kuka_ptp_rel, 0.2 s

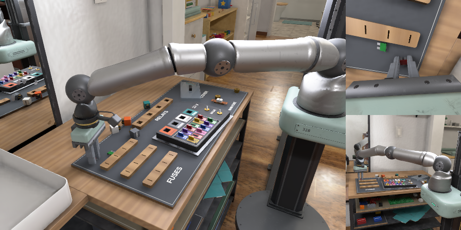R joints 47 80 -16 27 16 74 19, 508 -568 22, 0 0 -100, 96 29 0, 17. Torso joints 481. Base. Camera 948 -71 521, -77 -41 -49, -47 88 0

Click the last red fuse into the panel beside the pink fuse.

PTP_REL {A1 -0.10, A2 -1.23, A3 0.23, A4 0.91, A5 -0.39, A6 0.26, A7 -2.48}
GRIP(0.0)
